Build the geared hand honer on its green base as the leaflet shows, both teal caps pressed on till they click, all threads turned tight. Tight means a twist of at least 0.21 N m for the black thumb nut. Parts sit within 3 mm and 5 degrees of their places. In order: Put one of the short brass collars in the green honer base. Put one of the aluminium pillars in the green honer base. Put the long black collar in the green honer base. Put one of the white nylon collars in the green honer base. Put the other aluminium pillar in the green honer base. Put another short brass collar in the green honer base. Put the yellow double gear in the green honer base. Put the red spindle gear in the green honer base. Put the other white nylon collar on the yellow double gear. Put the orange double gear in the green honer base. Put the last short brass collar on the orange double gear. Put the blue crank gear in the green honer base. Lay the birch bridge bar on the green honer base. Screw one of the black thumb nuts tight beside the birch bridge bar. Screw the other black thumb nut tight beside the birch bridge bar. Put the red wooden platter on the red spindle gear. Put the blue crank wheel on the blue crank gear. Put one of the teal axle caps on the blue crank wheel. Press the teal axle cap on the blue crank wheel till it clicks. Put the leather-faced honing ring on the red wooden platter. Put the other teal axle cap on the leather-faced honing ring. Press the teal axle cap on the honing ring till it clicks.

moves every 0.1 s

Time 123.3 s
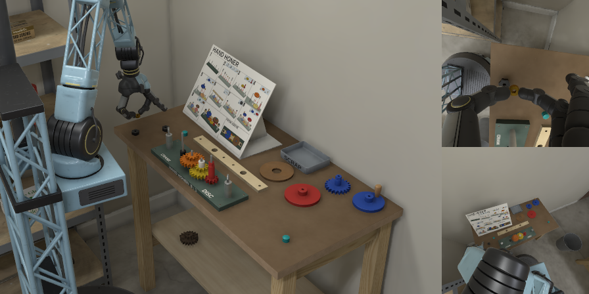C532 R421813807504600504578494562013t500478658i530604672m500515661r470603673e408650737

R534479456i500491504
R535481454
R535482454
R536482454
R536482455
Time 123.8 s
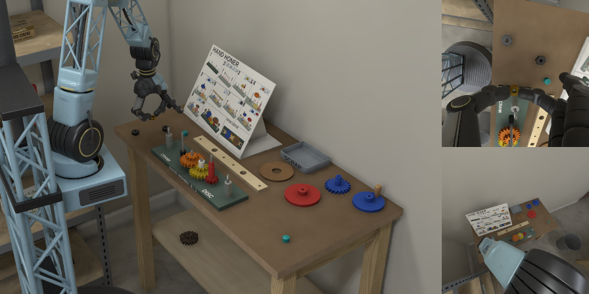C532 R439803784504600504578494562013t500478658i530595676m500515661r470602674e409642715

R536482455
R535482455
R535482455
R535482455
R535483454
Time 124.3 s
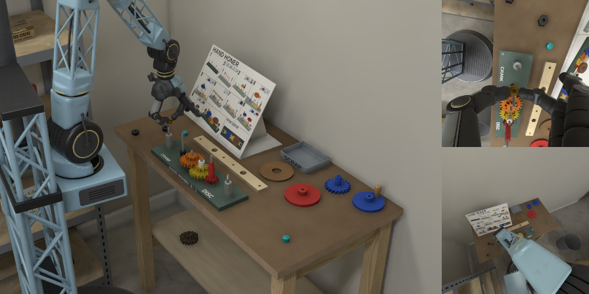C532 R457794761504600504578494562013t500478658i530595676m500515661r470602674e404638699

R535486456
R533497459
R530510464
R522526474
R513535483
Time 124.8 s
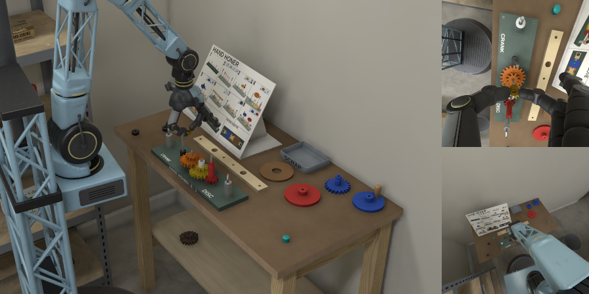C532 R472795741504600504578495562013t500478658i530595676m500515661r470602674e407638695

R506532493
R502522498
R500510500
hold
hold
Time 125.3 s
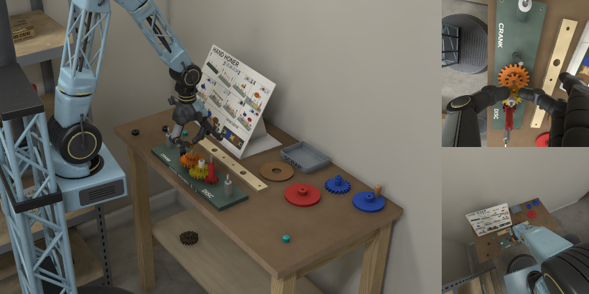C532 R473805739504600504578495562013t500478659i530595676m500515661r470602674e416640700

hold
R501505500499500501500
R501510500498500502500
R501512501
R501511501
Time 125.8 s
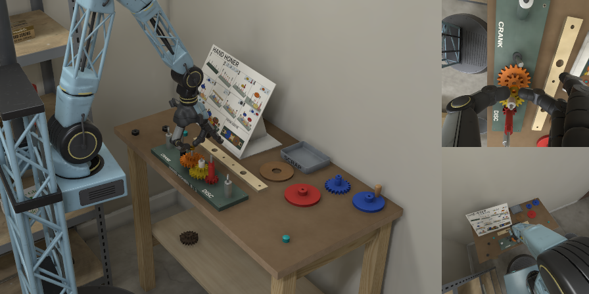C532 R474808739502600502578497562013t500478658i530595676m500515661r470602674e419642703

R500511500
R500512499
R500511499
R500509500
R500506500
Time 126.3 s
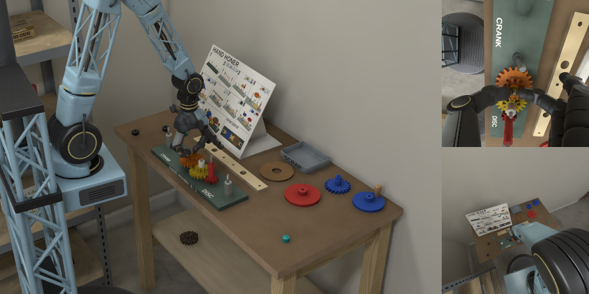C532 R474814739502600502578497562012t500479658i530595676m500515660r470602674e424644706

hold
hold
R500500500m500495497r500505497
R500499500t500501499m500498499r500502499
Rt500499500m500501500r500501500
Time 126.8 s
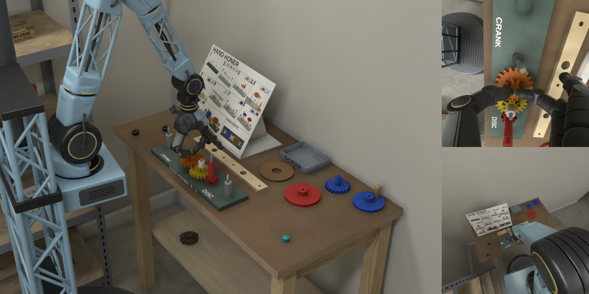C532 R474814739502600502578497562013t500479658i530595676m500515660r470603674e425644706

R500498500
Rt500498500m500502500
R500498500t500497500i500511495m500505500r500508495
R500496500t500494500i500516491m500508500r500513491
R500493500t500493500i500521488m500509500r500515489
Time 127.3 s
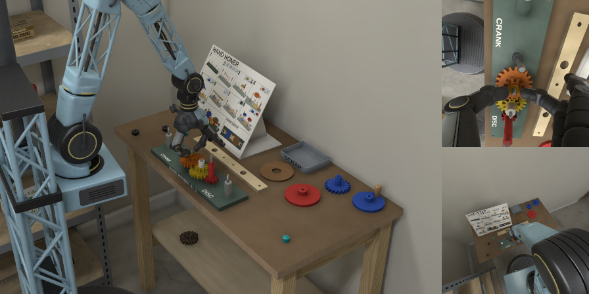C532 R474813740502600502578497562022t500475658i530606670m500521660r470610669e424643706

R500490500t500496500i500518488r500509493
R500489500i500514490r500508494
R500492500i500508493
Rr500512490
Rr500508493
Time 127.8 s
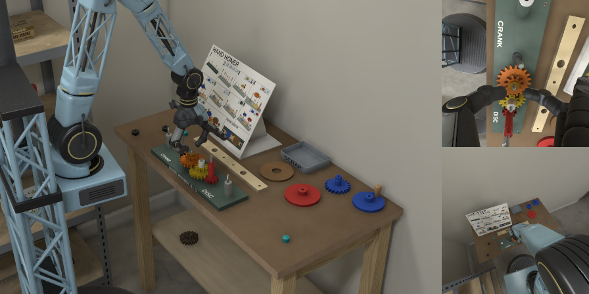C532 R474809739502600502578497562030t500472658i530620661m500526661r470621660e420642703

Ri500503497
Ri500505495
Rt500493508i500501499m500508507r500496503
Rt500475518i500494505m500527517r500485511
Rt500451519i500483511m500550518r500476516
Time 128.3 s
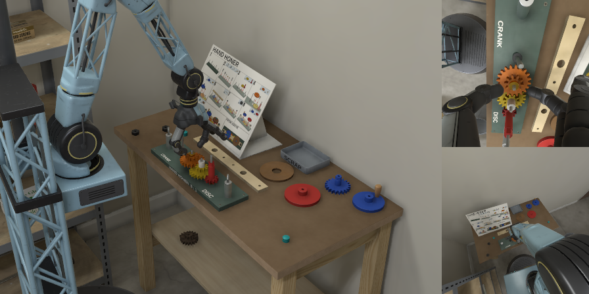C532 R474809739502600502578497562058t500459670i530615665m500541673r470616664e420642704

Rt500445511i500475514m500555510r500472516
Rt500457502r500479511
Ri500486506
Rt500490497i500494502m500507498
hold
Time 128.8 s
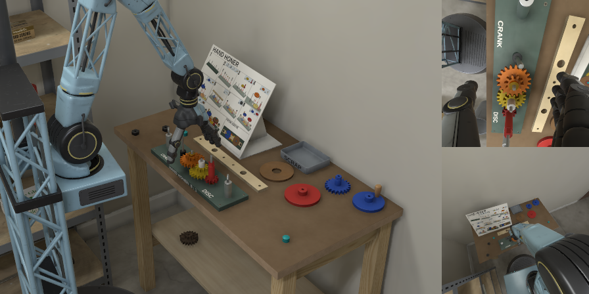C532 R474809739502600502578497562152t500409676i530591678m500589678r470591678e420642704

Rt500500499i500498500m500499499r500497500
Rt500504499i500495500m500494500r500494500
Rt500508500i500492500m500491500r500491500
Rt500510500i500490500m500490500r500490500
Rt500511500i500490500m500490500r500490500
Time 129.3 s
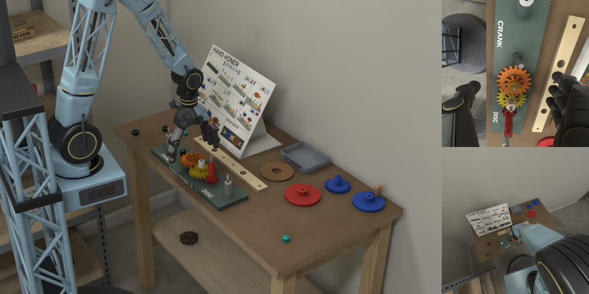C532 R474809739502600502578497562138t500417676i530580678m500579678r470580678e420642704

Rt500509500i500489500m500489500r500490500
Rt500507500i500489500m500489500r500489500
Rt500506500i500489500m500489500r500489500
Rt500506500i500489500m500489500r500488500
Rt500507500i500489500m500488500r500488500
